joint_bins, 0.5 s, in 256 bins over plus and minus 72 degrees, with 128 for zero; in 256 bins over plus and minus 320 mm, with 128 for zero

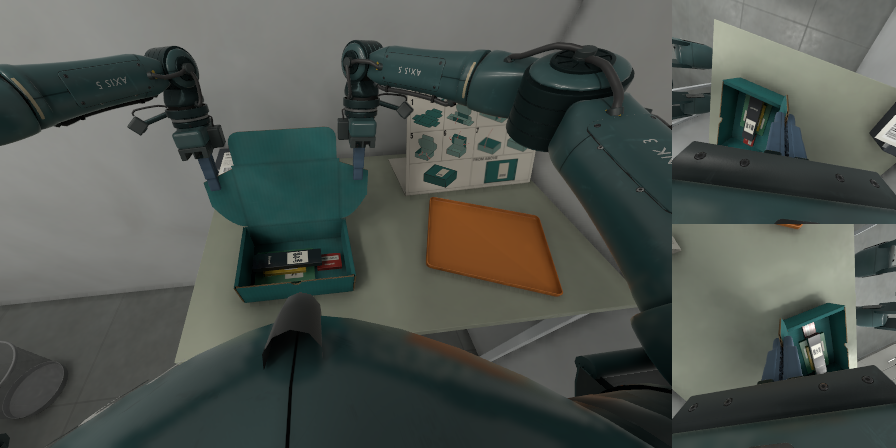R joints 95 14 -103 54 -68 94 -47, 547 -111 191, -26 3 -96, -96 8 26, 2. L joints 98 25 -108 59 -67 93 -53, 547 197 192, -26 -3 -97, 96 10 -26, 2. Torso joints 445. Base. Head -7 50. Camera 106 -9 548, 64 -8 -76, -12 -99 0

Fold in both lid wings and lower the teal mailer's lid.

141 142 119 176 122 105 244 1 144 143 116 176 122 103 241 0 128 128 128 128 128 128
